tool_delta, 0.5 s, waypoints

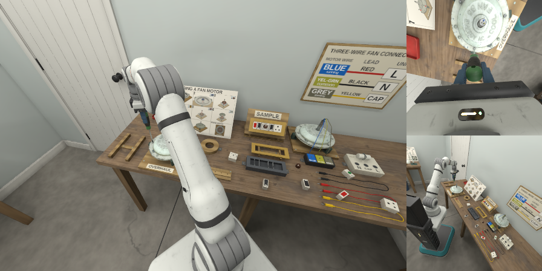R -293 485 654, -1 100 0, 14 0 -99, 31. Base. Head -35 43. Camera 706, 0 68 74, 100 0 0

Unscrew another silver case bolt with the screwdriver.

R500502505500500387491 B500500500
